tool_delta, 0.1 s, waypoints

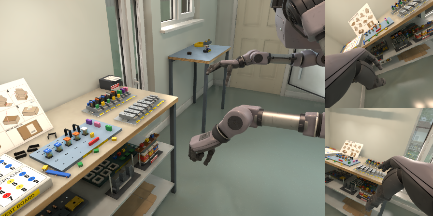R 288 444 1270, -54 81 -24, -81 -42 41, 96, tips 15 -12 123, 26 105 124, 5 106 125, -16 106 122, -40 102 103. L 118 554 697, -3 100 2, 95 4 -30, 14, tips 15 -26 125, 22 -67 126, 5 -43 74, -11 -40 66, -27 -37 60. Base. Camera 655, -1 44 90, 100 3 0

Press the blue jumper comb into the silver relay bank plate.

R499500500i500500500r500500500 L501500500500500500499i500500500m500500501r500499500l500500500 B500502498
